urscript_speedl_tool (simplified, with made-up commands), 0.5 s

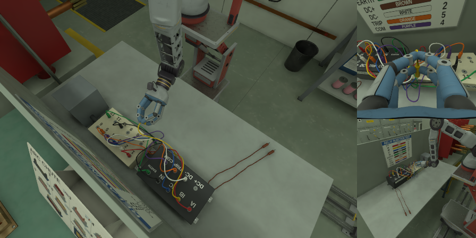R -127 644 319, -44 34 -83, -86 12 50, 0, tips 18 -2 146, 18 7 146, -18 12 145, -18 -8 144. Base. Camera 830, 1 89 45, 100 -1 0

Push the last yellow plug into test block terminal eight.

speedl(in_tool([-0.019, 0.061, 0.083, -0.27, 0.57, -0.15]), a=5)
rq_move(255)
set_thumb([0.000, 0.000, 0.000])
set_index([0.000, 0.000, 0.000])
set_middle([0.000, 0.000, 0.000])
set_ring([0.000, 0.000, 0.000])
set_base([0.000, 0.000, 0.000])
